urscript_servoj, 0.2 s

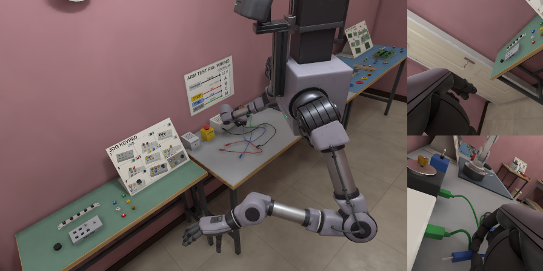R joints -10 37 71 15 -102 157, 172 -642 39, -7 -16 -98, -96 -27 11, 0, tips 13 38 108, 21 51 109, 5 45 63, -12 43 56, -28 40 51. L joints -22 32 128 0 -45 10, 442 383 264, 43 27 -86, -89 26 -37, 96, tips 15 12 123, 26 -105 124, 5 -106 125, -16 -106 122, -40 -102 103. Torso joints 577. Base. Camera 351 886 1067, 5 -82 -58, -99 2 -12
servoj([-0.1743, 0.6511, 1.2391, 0.2693, -1.7740, 2.7410]) # right
rq_move(255) # right
set_thumb([0.013, 0.038, 0.108]) # right
set_index([0.021, 0.051, 0.109]) # right
set_middle([0.005, 0.045, 0.063]) # right
set_ring([-0.012, 0.043, 0.056]) # right
set_little([-0.028, 0.040, 0.051]) # right
servoj([-0.3863, 0.5619, 2.2346, 0.0011, -0.7832, 0.1796]) # left
rq_move(0) # left
set_thumb([0.015, 0.012, 0.123]) # left
set_index([0.026, -0.105, 0.124]) # left
set_middle([0.005, -0.106, 0.125]) # left
set_ring([-0.016, -0.106, 0.122]) # left
set_little([-0.040, -0.102, 0.103]) # left
set_torso([0.577])
set_base([0.000, 0.000, 0.0000])

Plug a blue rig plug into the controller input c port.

servoj([-0.0572, 0.6405, 1.0975, 0.2916, -1.7884, 2.7831]) # right
set_thumb([0.016, 0.042, 0.106]) # right
set_index([0.021, 0.047, 0.107]) # right
set_middle([0.005, 0.044, 0.067]) # right
set_ring([-0.012, 0.042, 0.060]) # right
set_little([-0.028, 0.039, 0.054]) # right
servoj([-0.3866, 0.5632, 2.2345, 0.0029, -0.7827, 0.1805]) # left
